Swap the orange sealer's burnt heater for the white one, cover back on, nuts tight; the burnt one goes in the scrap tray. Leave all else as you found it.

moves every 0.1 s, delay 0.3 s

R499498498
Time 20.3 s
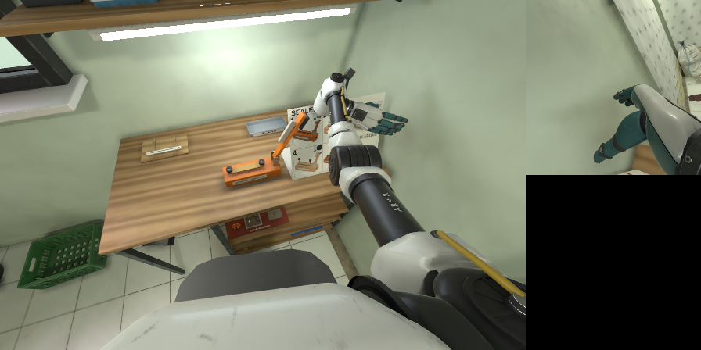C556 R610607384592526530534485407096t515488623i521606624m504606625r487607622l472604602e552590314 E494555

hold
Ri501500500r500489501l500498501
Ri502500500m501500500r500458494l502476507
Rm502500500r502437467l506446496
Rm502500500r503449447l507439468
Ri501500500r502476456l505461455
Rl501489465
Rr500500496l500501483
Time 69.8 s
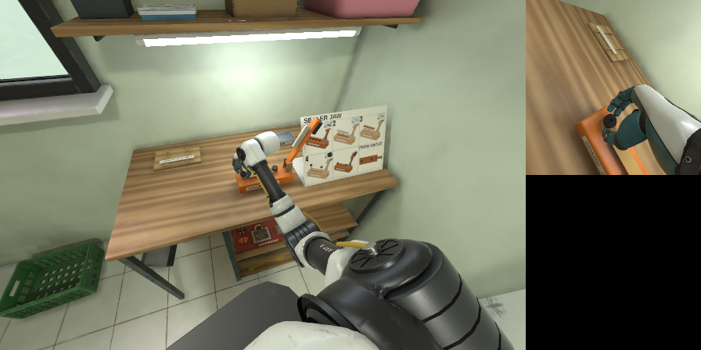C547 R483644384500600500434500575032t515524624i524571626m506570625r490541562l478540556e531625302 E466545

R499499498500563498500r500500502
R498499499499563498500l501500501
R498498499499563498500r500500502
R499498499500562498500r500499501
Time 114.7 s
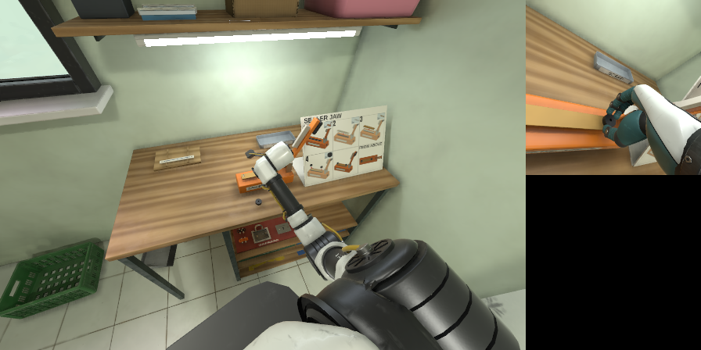C547 R516644394501599514501486599018t517530624i524564625m505563624r490541557l478541552e545629296 E466545

R500498499500484502500t499518494m501492497r499501499
hold
hold
Rt499517495
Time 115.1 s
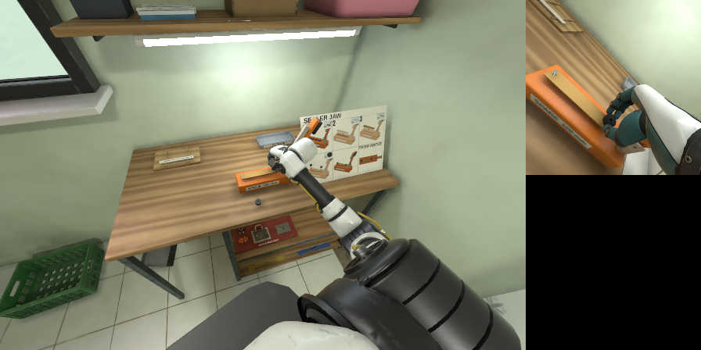C547 R516644394494599514450485585018t516531624i524565625m505564625r490542557l478542551e568619298 E466545

R499498499499501500500t500508498i499495499m500496499
R499498499499505500500t501500500i500501500m499500500
R499497499500519500500t501498500i500503500m500502500
R499495499500534500500t501496500i500505500m500504500
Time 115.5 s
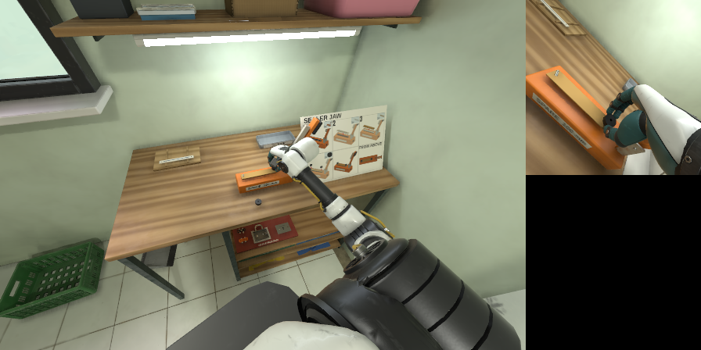C547 R516644394492599513450485585019t515530624i524564625m506564625r489543556l478542551e570618299 E466545

R498494499500544500500m500504500
R498494499500549499500
R497496499500552499500t500498500m500502500r500499504l501498503
R497498500500556499500t499498500l500499503
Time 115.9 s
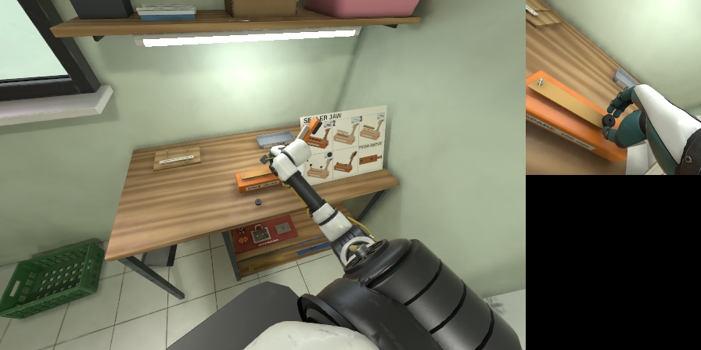C547 R516643394496599514479485597026t516527624i524568625m506567625r489543556l478542551e562623297 E466545

R498499500500560499500r501498507l501498505
R498498500500560498500l500499503
R498498500500555498500r500500503
R499499500500549499500r500500502l500500502
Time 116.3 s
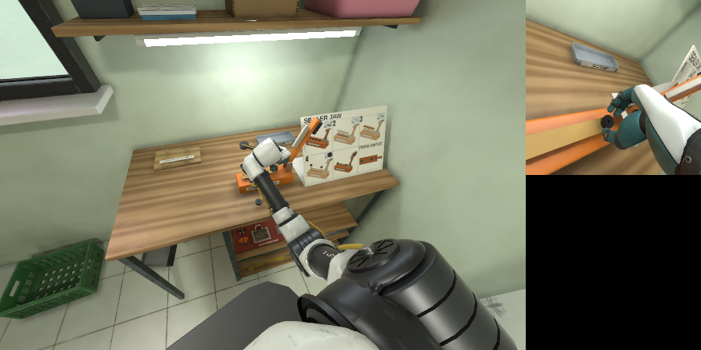C547 R516642394506599512551486585030t515524624i524570626m506570625r490541560l478541554e534628298 E466545

R500500499500541499500r500500502
R500500499499534499500r500500502
R500501500499531500500l501500501
R500500500500527500500r500500501l501500501
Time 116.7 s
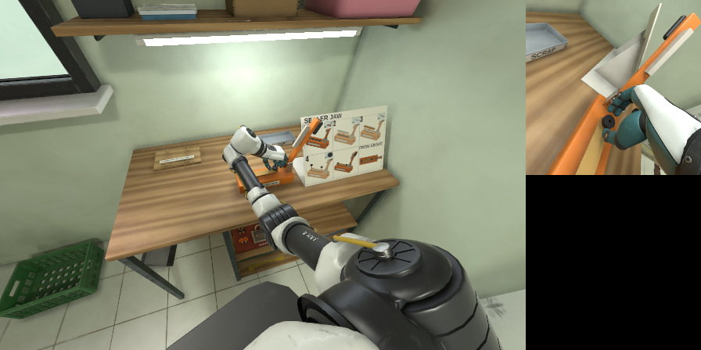C547 R516643394514599504595486528031t515524624i524570626m506570625r490540564l478539557e514616309 E466545

R500499498500516500500
hold
hold
hold
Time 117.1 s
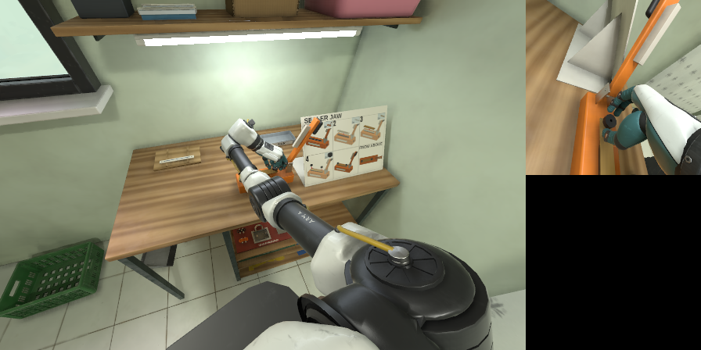C547 R516644394515599498598485488031t515524624i524570626m506570625r490540566l479539559e507601320 E466545

Rt500504500i500495500m500495500
R500498499500499500500
R500498499500498500500t500504500i500494500m500495500
R500498498501498500500t500504500m500497500
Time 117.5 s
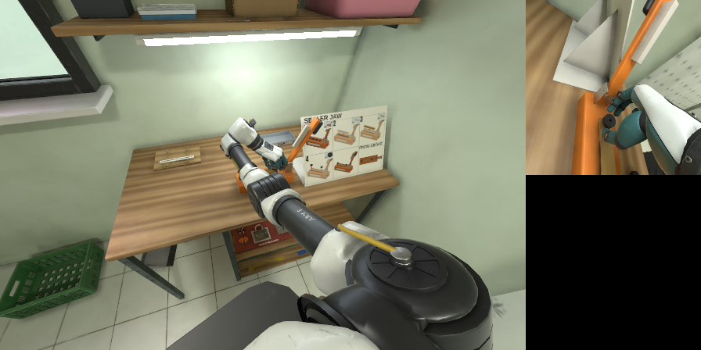C547 R516644394515599497598485487031t515524624i524570626m506570625r490540566l479539559e506598321 E466545

R500498498501498500500t501506499i500496499m500497499r500500499
R500498498500496500500t501514496i499493497m500494497r500500497l500500498
R500498499500486500500t502521493i498490496m500491496
R500497498500474500500t502520494m500492497r500500497l501500497
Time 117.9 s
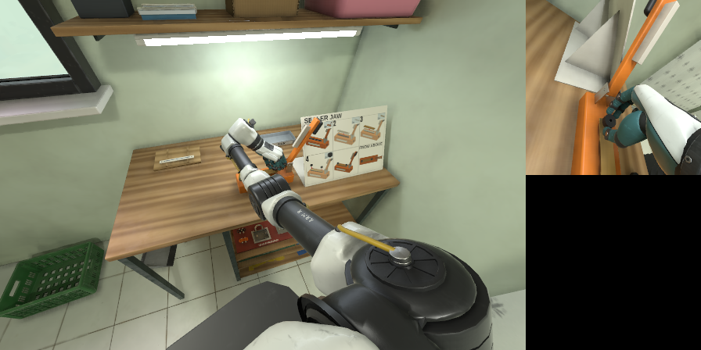C547 R516644394514599498598485489022t515527624i524565626m506564625r490540566l479539559e507599321 E466545

R500497497501467500500t502520494i499489497m500491497r500500497
R500497497501462500500r500500497l501500498
R500498498500457500500r500500497l500500498
R501498498500451499500t500519494r500500497l500500498
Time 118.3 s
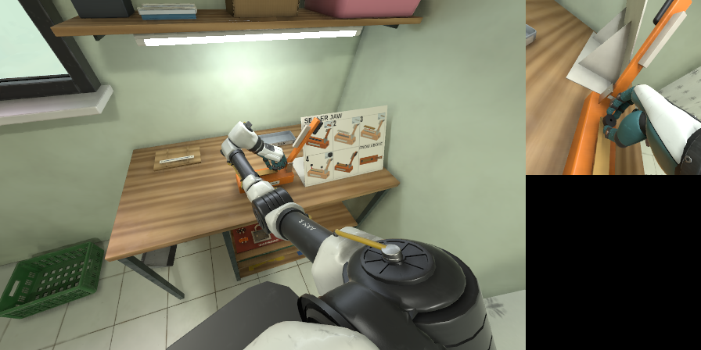C547 R516644394514599501598486513019t516529624i523564625m506563625r490540563l479540556e510607316 E466545

R501498498501445500500
R501498498501440500500t500517494i498490497m500493497r500501497l500501498
R502498498501442500500t500516495i498491497
R501498499500444500500t500515495m500494497l500501498
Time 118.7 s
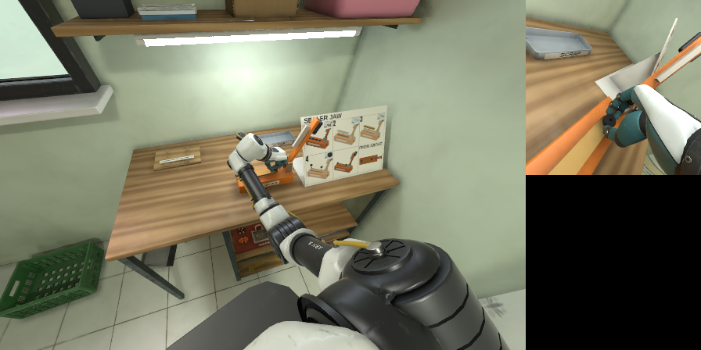C547 R516644394511599509571486569019t516530624i525564625m506563625r491540559l479540554e520623303 E466545

R501497499500448500500i498491498r499501499l500501499
R500497498500453501500t500516495
R500498498500456501500t500519494i498489497m500492497r499501499
R500497499500469501500r500502499
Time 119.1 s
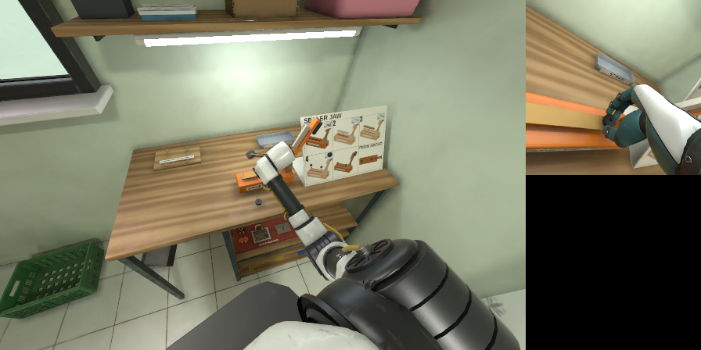C547 R516644394501599514500486599019t516529624i524564625m506563625r491541557l479541552e546629296 E466545

R500497499500485501500t501518494
Rt501516495i498490497
Rm500492497
Rt501514496i499491497m500493497
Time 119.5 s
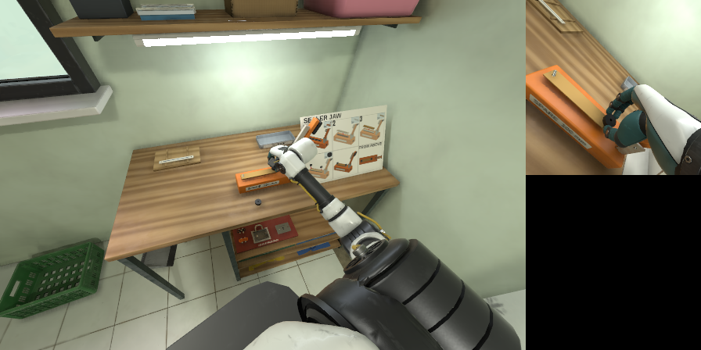C547 R516644394494599514451485586019t515530624i524564626m506564625r490543556l478541551e568620298 E466545

R500498498499501501500t500506499i500496499m500497499
R499498498499502501500t500499500i500501500m500501500
R499497498500514500500t500498500i500503500m500503500
R499495498500531500500t500496500i500504500m500504500
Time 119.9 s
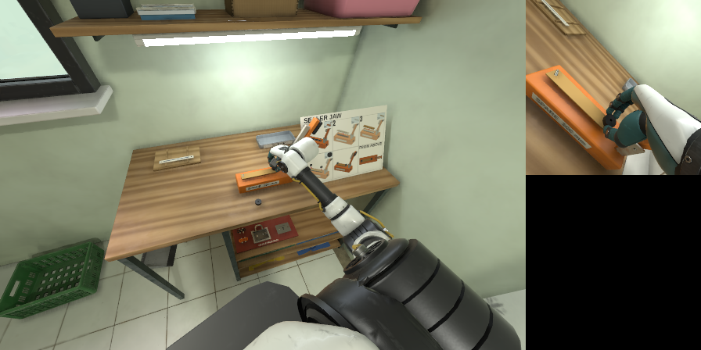C547 R516644394493599513450485585019t515529624i524564626m506564625r490543556l478541551e570618299 E466545

R498494499500542500500t500496500i500504500m500504500
R498495500500548500500t500498500i500504500
R498497500499552499500t500499500r500499502l500499504
R498498499499556499500t500499500i499501500r500498506l500499503
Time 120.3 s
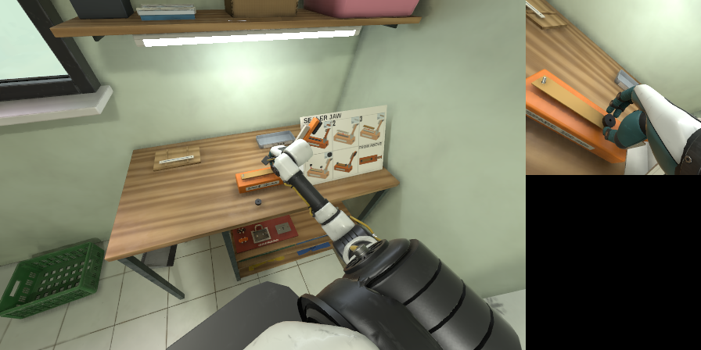C547 R516643394496599515474485595026t515526624i524568626m506568625r490543556l478541551e563622297 E466545

R498498500499560499500r500498504l500498506
R498499500500560499500r500498506
R498498500500556499500r500499505l501499504
R498499499500552499500
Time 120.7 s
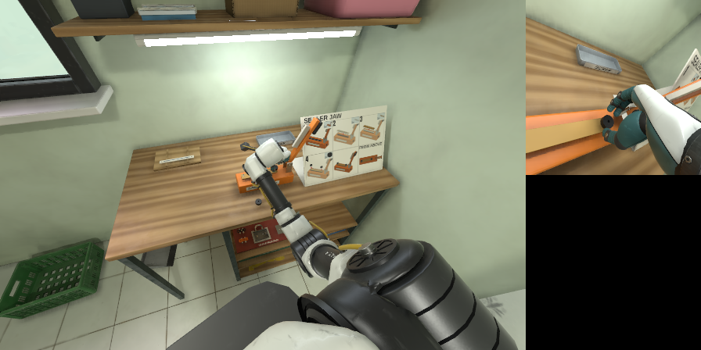C547 R516642394506599513545486588031t515524624i524571626m506570625r490541560l478540554e536628297 E466545

R499499499500544498500
R499500499500537499500r500500501l500500501
R500501499500532500500
R500501499500529500500
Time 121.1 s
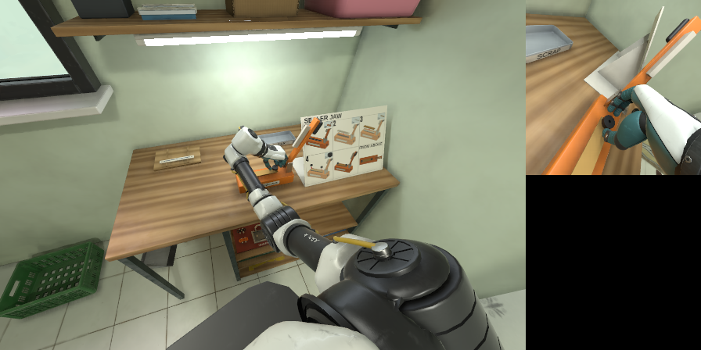C547 R516643394513599505594486532031t515524624i523571626m506570625r490540565l479539559e515617308 E466545

R500500499499519500500
R500498498500508500500
R501497498500502500500
hold
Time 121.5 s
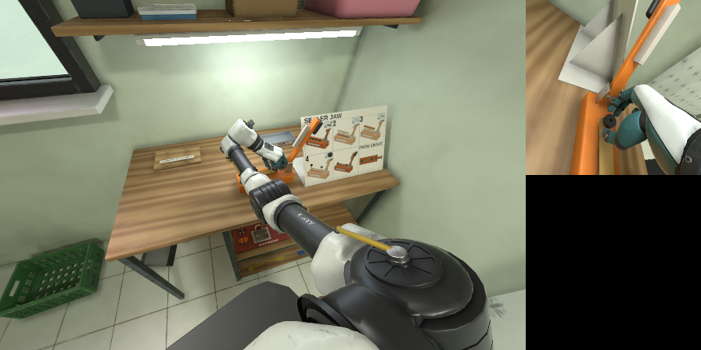C547 R516644394515599499598485490031t515524624i523571626m506570625r490540566l478539560e507602319 E466545

hold
R499499498500499500500t500504501i500494500m500495500
R499498498500498500500
R500498498500498500500t500505500i500494500m500495500
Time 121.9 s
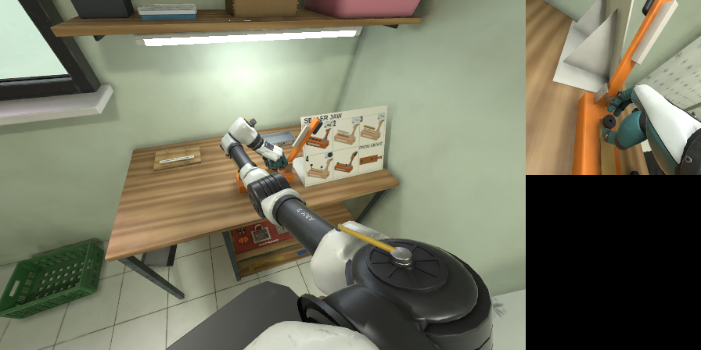C547 R516644394514599498598485486031t515524624i523571626m506570625r490540566l478539560e506598322 E466545

R500497499500498500500i500497499m500498499
Rt501511497i500494498m500495498r500500499l500500499
R500498498500496500500t502519494i499491497m500492497r500500497l501500497
R500498498501485500500t502522493i499489497m500491497
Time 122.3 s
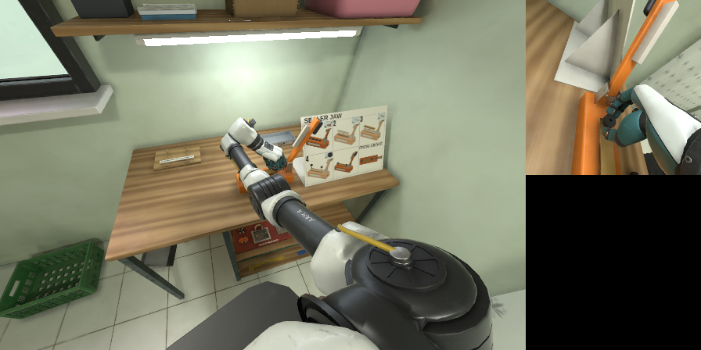C547 R516644394514599498598485488023t515527625i523565626m506565626r490540566l478539560e507599321 E466545

R500497498501474500500m499491496r500500497l501501497
R501497498500467500500i498488496m499490496r500500497l501501497
R501497498500462500500i498489497
R501497497501456500500t502519494i498490497m500492497r500500497l500500498
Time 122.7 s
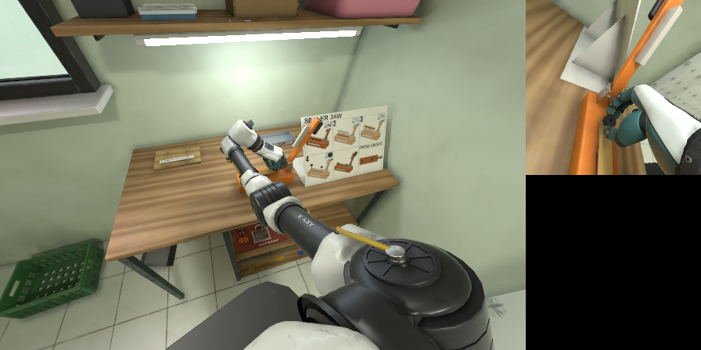C547 R516644394514599500599486502019t515529624i524564625m506564625r490540563l479539557e508603318 E466545

R501498497501449500500t501518495i498491498m501494498l500500498
R501498498500444499500t501516495i498492497r500501497l500500498
R501498498500441499500t499514496i499492498m500495499l500501498
R501498498501442500500t499512497i499493498m500496499
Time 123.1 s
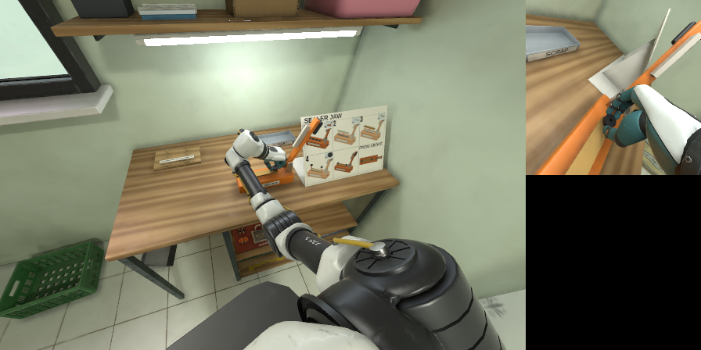C547 R516644394512599508582486555019t516529624i524564625m505563625r490540560l479540554e517620306 E466545

R501498499501445501500t499511497r499501499l500501499
R501498499500449501500t498509497i499494498m500497498l500501499
R501498499500452501500t498508498i499495499m500498499r499501499
R500498499500457501500t498507498i499496499r500502499
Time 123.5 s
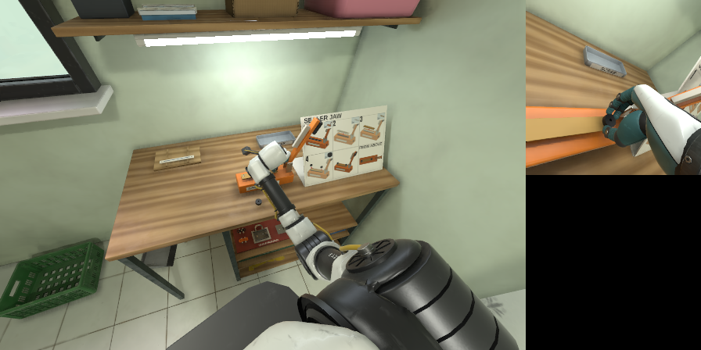C547 R516644394504599515517485597019t516529624i524564626m506563625r491541557l479541552e539629296 E466545

R500497499500473501500t499510497i499494498m500496498r500501500
R500497499499489501500t500513497i499492498m500494498
Rt500511497m500495498
Rr500501499
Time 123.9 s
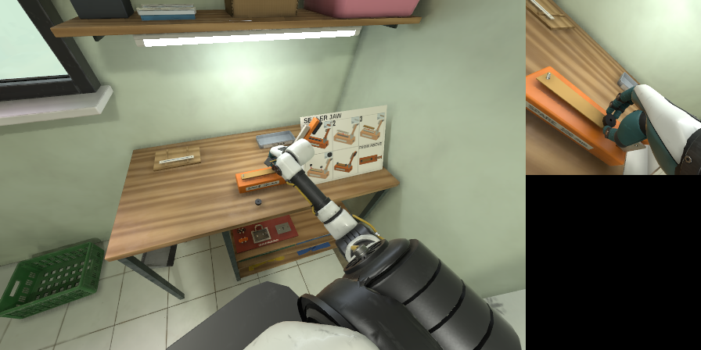C547 R516644394495599514456485588020t515529624i524565626m506564625r490543556l478542551e565621298 E466545

Rt500508498i499494498m500496498
Rt500503499i500498499m500499499r500500499
R499498498500504500500t500499500i500501500m500501500r500499501
R499496498500518500500t500497500i500503500m500503500
R499494498500534500500t500495500i500505500m500505500
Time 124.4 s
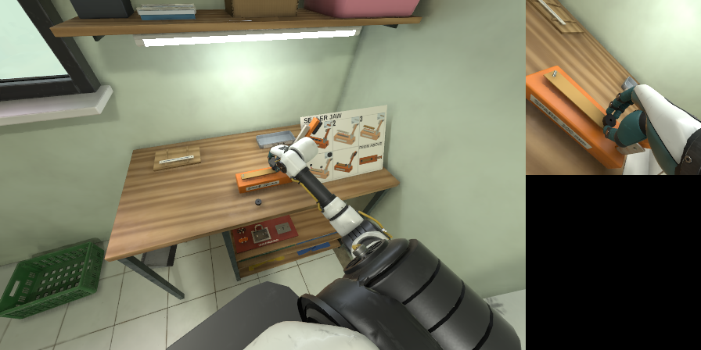C547 R516644394493599513452486587020t515529624i524564626m506564625r490543556l478542551e569619299 E466545

R498494499500544500500t500495500i499506500m500505500r500499504l500499504
R498496499500549499500t500497500i499503500m500503500l500499503
R498497499500552499500l501498506
R498498499500556499500r500498504
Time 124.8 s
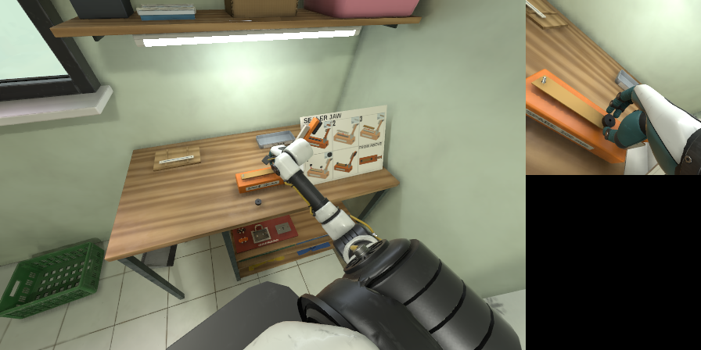C547 R516643394496599514474485595026t515526624i524567626m506567625r490542557l478542551e561624297 E466545

R498499500500561499500l500500503
R497499500500559499500r500499503l500500502
R498499500500555499500r500500502l500500502
R499499499499548499500
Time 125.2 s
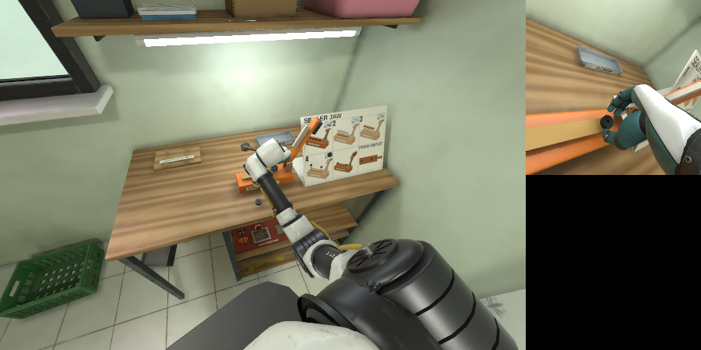C547 R516642394505599513543486589032t515523624i523571626m506570625r490541561l479539557e533628298 E466545

R500500499499540499500r500500502
R500500499500534499500r500501501
R500501499500531499500
R500500499500526500500
